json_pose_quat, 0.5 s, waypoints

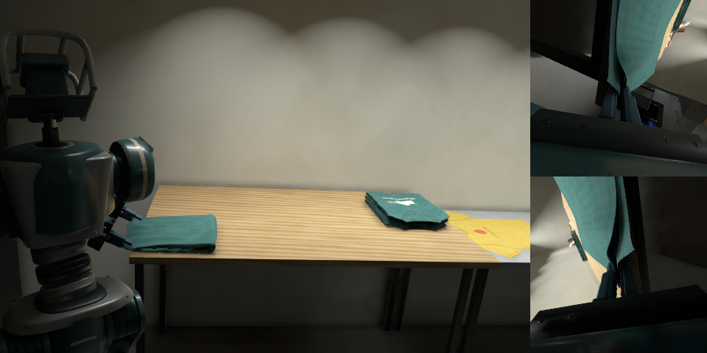R 415 -389 18, -49 -75 -45, 25 38 -89, 7. L 220 -267 19, -48 -75 -45, -24 -37 89, 8. Base. Camera -1127 273 695, 74 -62 -28, -63 -78 7
{"right": {"position": [0.415, -0.389, 0.018], "rotation": [0.148, -0.243, -0.817, 0.502], "gripper": 0.007}, "left": {"position": [0.220, -0.267, 0.019], "rotation": [0.505, 0.816, -0.240, -0.148], "gripper": 0.008}, "base": [0.000, 0.000, 0.000]}

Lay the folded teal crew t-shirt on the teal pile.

{"right": {"position": [0.401, -0.409, 0.213], "rotation": [0.107, -0.262, -0.884, 0.372], "gripper": 0.006}, "left": {"position": [0.206, -0.287, 0.214], "rotation": [0.376, 0.882, -0.259, -0.113], "gripper": 0.006}}
